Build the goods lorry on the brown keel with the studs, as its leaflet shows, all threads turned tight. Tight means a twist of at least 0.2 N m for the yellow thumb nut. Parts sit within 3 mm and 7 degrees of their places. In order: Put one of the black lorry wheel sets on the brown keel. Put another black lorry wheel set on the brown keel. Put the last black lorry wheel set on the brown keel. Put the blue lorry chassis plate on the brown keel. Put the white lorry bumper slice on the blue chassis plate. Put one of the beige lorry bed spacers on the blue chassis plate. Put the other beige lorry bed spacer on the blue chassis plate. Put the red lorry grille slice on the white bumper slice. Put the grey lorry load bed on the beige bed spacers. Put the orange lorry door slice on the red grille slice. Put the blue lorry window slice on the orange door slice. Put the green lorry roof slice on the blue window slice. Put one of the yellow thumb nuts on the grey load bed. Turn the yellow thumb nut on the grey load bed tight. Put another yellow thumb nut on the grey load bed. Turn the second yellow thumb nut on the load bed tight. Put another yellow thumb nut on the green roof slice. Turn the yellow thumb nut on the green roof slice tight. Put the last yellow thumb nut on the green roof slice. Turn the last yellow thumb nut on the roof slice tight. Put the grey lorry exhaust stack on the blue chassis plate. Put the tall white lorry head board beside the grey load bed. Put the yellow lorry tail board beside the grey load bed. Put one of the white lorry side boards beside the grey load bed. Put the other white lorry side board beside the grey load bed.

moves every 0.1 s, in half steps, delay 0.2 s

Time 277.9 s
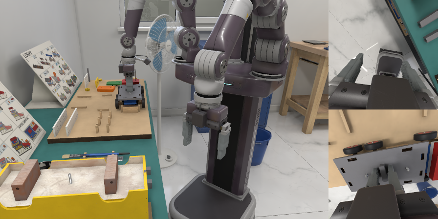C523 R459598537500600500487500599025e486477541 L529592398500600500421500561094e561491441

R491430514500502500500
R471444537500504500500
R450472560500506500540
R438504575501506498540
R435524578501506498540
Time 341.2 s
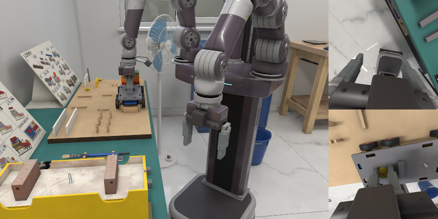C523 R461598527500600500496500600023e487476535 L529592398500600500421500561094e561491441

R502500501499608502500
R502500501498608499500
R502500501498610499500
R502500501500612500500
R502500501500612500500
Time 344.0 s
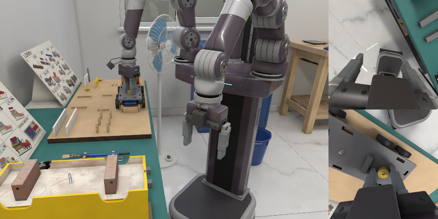C523 R461598527500600500574500433034e487477535 L529592398500600500421500561094e561490441

R504420502
R504410502
R501410503500498500500
R496414509500492500500
R490422522501482498504
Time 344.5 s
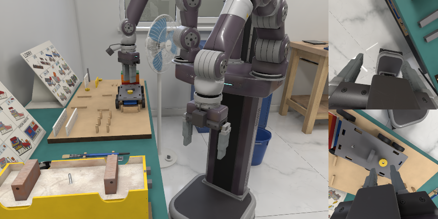C523 R461581527500600500574500432034e500467539 L529592398500600500421500561094e561491441

R474452547501462498500
R461486570501444498500
R453512582501436498500
R452526584502432501500
R452534584502432501500
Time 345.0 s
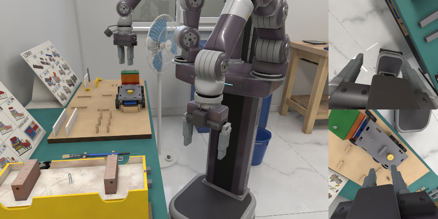C523 R456566536500600499589500454038e508463544 L529592398500600500421500561094e561491440

R452534584502432501500
R454532584502434501500
R454532584504434502500
R457532583503432504500
R461532583501432503500
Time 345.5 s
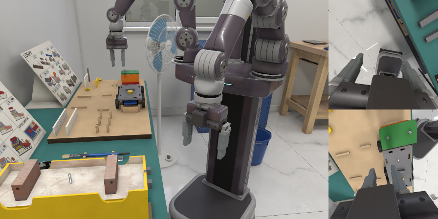C523 R443574558501600499599499515038e492469551 L528592398500600500421500561094e561491440

R472532584502432501500
R483534585504434502500
R495534586504434502500
R508532587502432501500
R518532588502432501500
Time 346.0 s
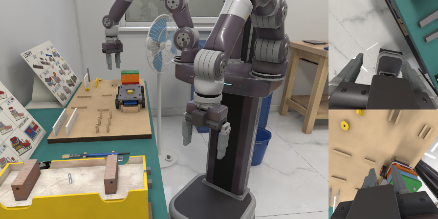C523 R434583580501600499572500570038e480478563 L528592398500600500421500561094e561491440

R528532591502434501500
R535532589502434501500
R535532589502432501500
R538532588502432501500
R538532588502434501500
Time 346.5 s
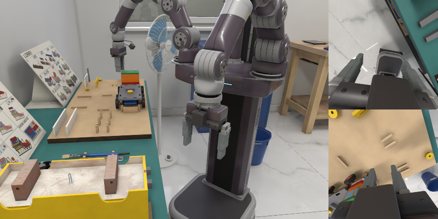C523 R438592603500600499518501598038e479485577 L528592398500600500421500561094e561491440

R537532590502434501500
R538534588502434501500
R538536584504436502500
R532536577504442500500
R523532555503458499500
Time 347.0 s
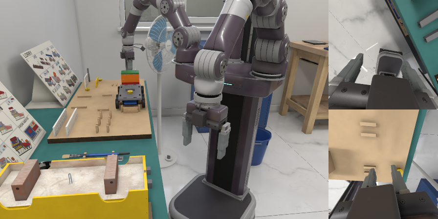C523 R449602628500600499452501588038e482496595 L528592398500600500421500561094e561491440

R514526531502476501500
R509516513502490501500
hold
hold
hold
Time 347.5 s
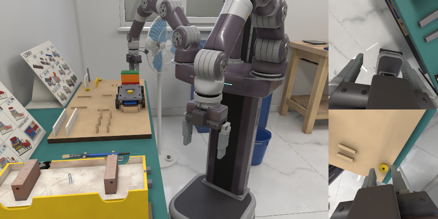C523 R453608639500600499430500572038e483502600 L528592398500600500421500561094e561491440

hold
R502512501
R502524501
R503528499e490516511 Le500502500
R501524498
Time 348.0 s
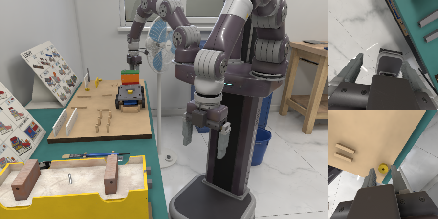C523 R453611639500600500431500572038e482502600 L529592398500600500421500561094e561491440

R500512500
R503502499
hold
R503498499500500500478
hold
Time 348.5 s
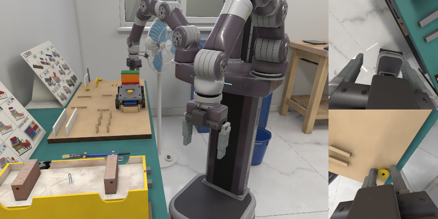C523 R453615639500600500431500572038e481505602 L528592398500600500421500561094e561491440

hold
R502498501
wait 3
R502482496500498500500
R502462490500494500500
R504444467500478500500
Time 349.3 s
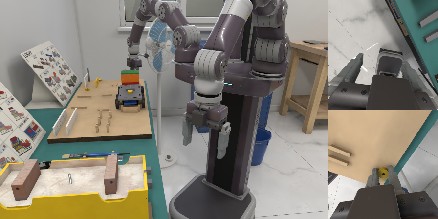C523 R453615639500600500431500572025e481505602 L528592398500600500421500561094e561491440

R506436439500460500500
R509438416500446500500
R507444404498438499500
R508448398498434499500
R508448398498432499500
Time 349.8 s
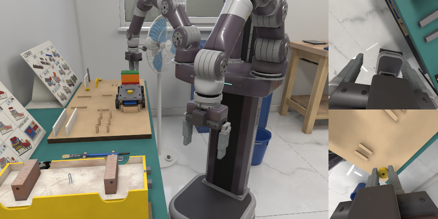C523 R454601627499600501414499551025e484491592 L529592398500600500421500561094e561491440

R511450397498432499500
R511450397496432498500
R511448397496432498500
R509448396498432499500
R509450396498432499500
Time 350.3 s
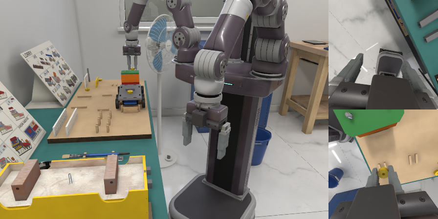C523 R455588600499600501400500491025e489476573 L528592398500600500421500561094e561491441

R511450397496432498500
R510448399496432498500
R508450398498432499500
R509462396498432499500
R510484403496436498500
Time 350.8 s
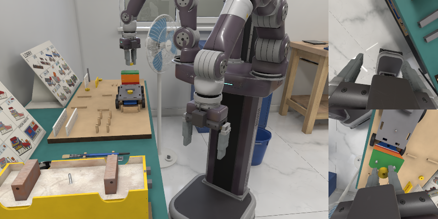C523 R457574572500600501425501434025e501465556 L528592398500600500421500561094e561491441

R508526431496454498500
R504566462496474500500
R500586485
R501586498
R502570501
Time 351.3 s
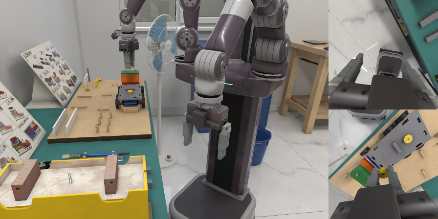C523 R458577552501600501463501407025e501465548 L529592398500600500421500561094e561491441

R502548501
R502524501
hold
hold
hold
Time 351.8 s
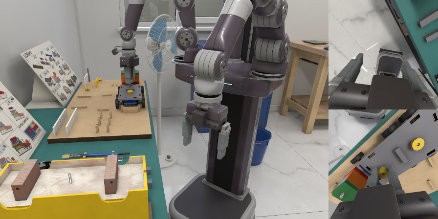C523 R458593551500600500464500407025e489473549 L528592398500600500421500561094e561491441

hold
R504506502500498500500
R504512502
R502512501
R502512501
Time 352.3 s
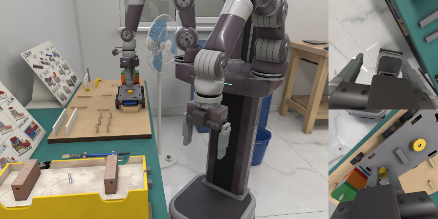C523 R458594551500600500465500406025e488473549 L529592398500600500421500561094e561491441

R502512501
R502510501
hold
R502504501
hold
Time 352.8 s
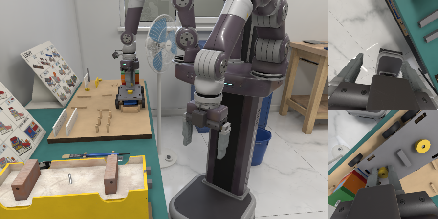C523 R458597551500600500465500406025e485475549 L529592398500600500421500561094e561491441

hold
R502504501500546500500
R502504501500592500500
R502504501500608500500
R502504501500608500500
R502504501500610500500
R504504502500610500500
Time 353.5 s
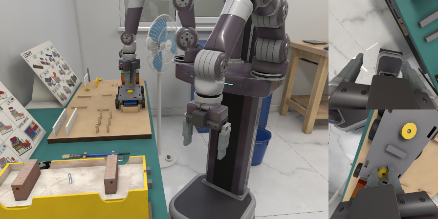C523 R458597551500600500422500437025e485475549 L529592398500600500421500561094e561491441

R504504502500610500500
R504504502500610500500
R504504502500610500500
R504504502500610500500
R504504502500610500500
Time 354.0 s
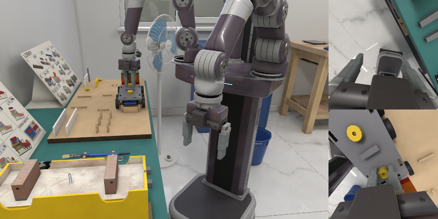C523 R458597551500600500406500533025e485475549 L529592398500600500421500561094e561491441

R504504502500610500500
R504504502500610500500
R504504500499610502500
R504504500499610502500
R504504500500610500500
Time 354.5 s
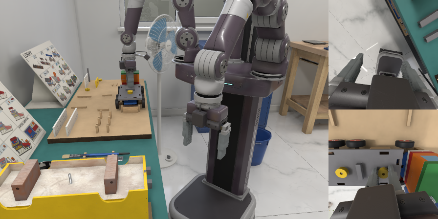C523 R458597551500600500479500598025e485476549 L529592398500600500421500561094e561491441

R504504500498610499500
R504504500498610499500
R504504500498610499500
R504504500498610499500
R504504500498610499500
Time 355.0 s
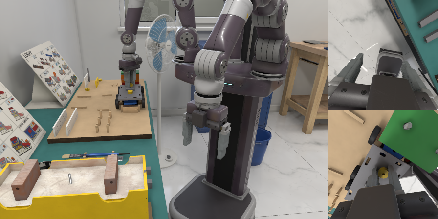C523 R458597551500600501572500569025e485476549 L529592398500600500421500561094e561491441

R504504500499610502500
R503504499499610502500
R503504499500610500500
R503504499500610500500
R503504499499610502500
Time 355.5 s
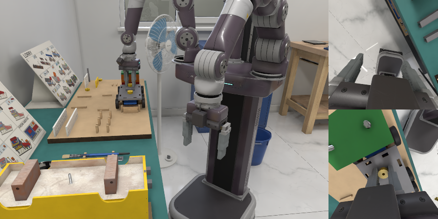C523 R458597551500600501597500474025e485476549 L529592398500600500421500561094e561491441

R503504499499610502500
R503504499499602502500
R503504499500564500500
R503502499500524500500
hold
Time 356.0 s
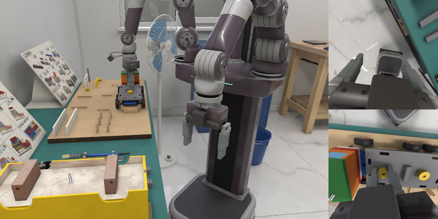C523 R458597551500600500531500405025e485476549 L529592398500600500421500561094e561491441

hold
R502502501500456500510
R502502501500410500508
R502502501500390500500
R502498501500390500500
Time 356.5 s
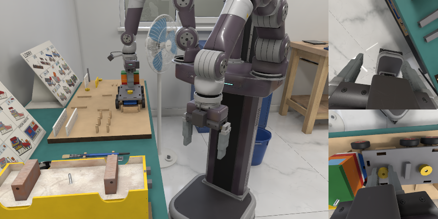C523 R458597551500600501533501405033e485476549 L529592398500600500421500561094e561491441

R502498501500392500500
R502498501500390500500
R503498499500390500500
R502498501500392500500
R502498501500390500500
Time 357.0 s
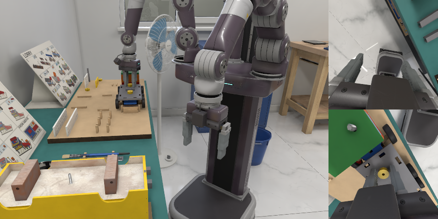C523 R458598551500600501598500479033e485476549 L529592398500600500421500561094e561491441

R502498501501390498500
R502498501501390498500
R502498501500392500500
R504498502500392500500
R504498502500390500500
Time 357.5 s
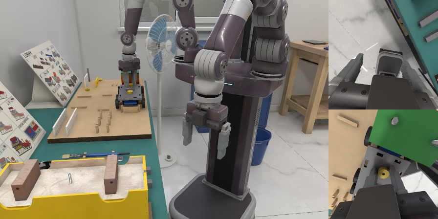C523 R458597551500600501569499573033e485476549 L528592398500600500421500561094e561491441

R502498501500390500500
R502498501500390500500
R502498501500392500500
R502498501500392500500
R502498501500390500500
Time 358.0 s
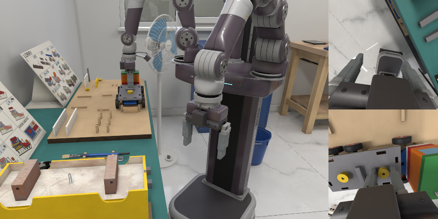C523 R458597551500600500464500593033e485476549 L528592398500600500421500561094e561491441

R502498501500390500500
R502498501502390501500
R502498501502392501500
R502498501500392500500
R502498501500392500500
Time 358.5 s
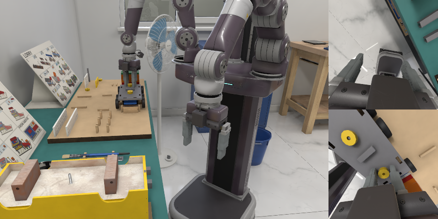C523 R458597551500600500404500527033e485476549 L528592398500600500421500561094e561491441

R502498501500390500500
R502498501500390500500
R502496501500392500500
R502496501500406500483
R502498501499482502500
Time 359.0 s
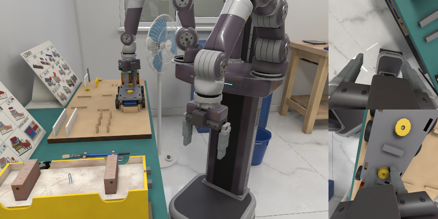C523 R458597551500600500434500425033e485476549 L528592398500600500421500561094e561491441

R502500501499564502500
R502500501500602500500
R502500501500610500500
R502500501500610500500
R502500501500610500500
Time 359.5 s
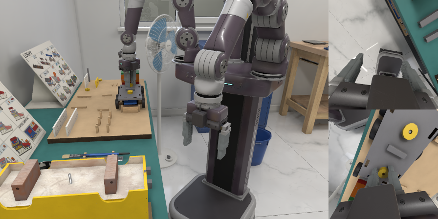C523 R458597551500600500424500435025e485475549 L529592398500600500421500561094e561491441

R504500502500610500500
R504500502500610500500
R504500502500608500500
R504500502500608500500
R504500502500610500500
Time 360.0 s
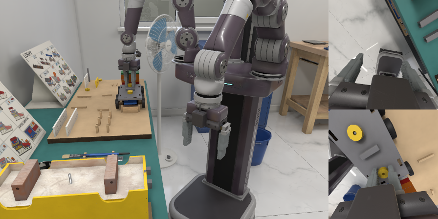C523 R458597551500600500405500532025e485475549 L528592398500600500421500561094e561491441

R504500502500610500500
R504500500500608500500
R504500500500608500500
R504500500500610500500
R504500500500610500500
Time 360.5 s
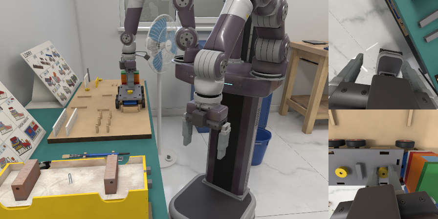C523 R458597551500600500478500597025e485476549 L528592398500600500421500561094e561491441

R504500500500610500500
R504500500500608500500
R504500500500608500500
R504500500500610500500
R504500500500610500500
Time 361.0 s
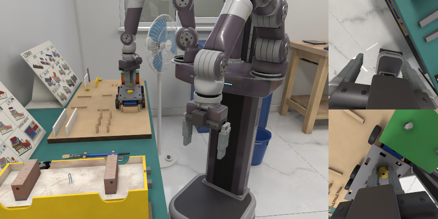C523 R458597551500600500572500569025e485476549 L528592398500600500421500561094e561491441

R503500499500608500500
R503500499500608500500
R503500499500610500500
R503500499500610500500
R503500499500608500500
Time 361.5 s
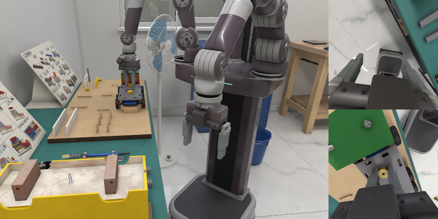C523 R458597551500600500597500475025e485476549 L529592398500600500421500561094e561491441

R503500499500608500500
R503500499500602500500
R503500499500564500500
R502500501500522500500
R502500501500504500500
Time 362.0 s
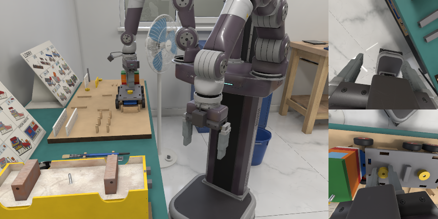C523 R458597551500600500531500405025e485476549 L528592398500600500421500561094e561491441

hold
hold
R503500499500452500510
R503500499500408500508
R502500501500390500500
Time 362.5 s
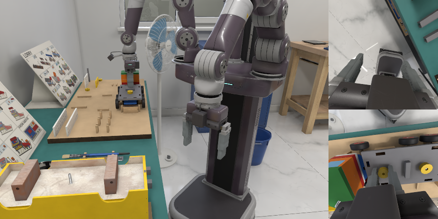C523 R458597551500600500520500402025e485476549 L529592398500600500421500561094e561491441

R502498501500390500500
R502498501500390500500
R502498501500390500500
R502498501500390500500
R502498501500390500500
